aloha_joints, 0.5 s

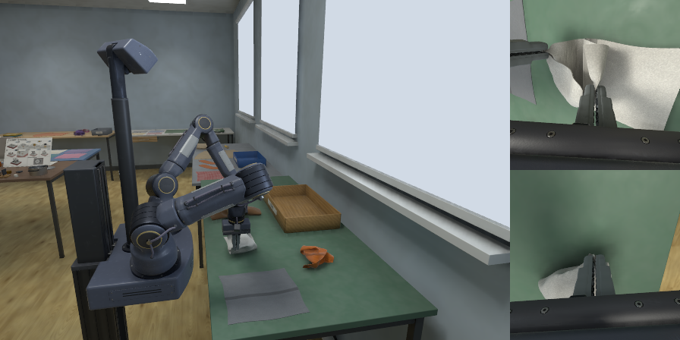R joints -2 66 44 109 -74 54 4, 354 64 58, -1 13 -99, -100 1 1, 2. L joints 24 36 9 117 12 32 -27, 387 181 71, 0 -53 -85, 0 85 -53, 2. Torso joints 597. Base. Camera 198 -1098 688, 19 95 -25, 98 -20 0
[0.426, 0.626, 0.148, 2.036, 0.203, 0.558, -0.480, 0.02, -0.032, 1.156, 0.776, 1.907, -1.294, 0.943, 0.073, 0.02, 0.597, 0.000, 0.000, 0.000]

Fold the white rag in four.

[0.655, 0.719, 0.226, 1.942, 0.254, 0.672, -0.686, 0.00, -0.150, 1.182, 0.814, 1.794, -1.212, 1.061, 0.075, 0.01, 0.596, 0.000, 0.000, 0.000]
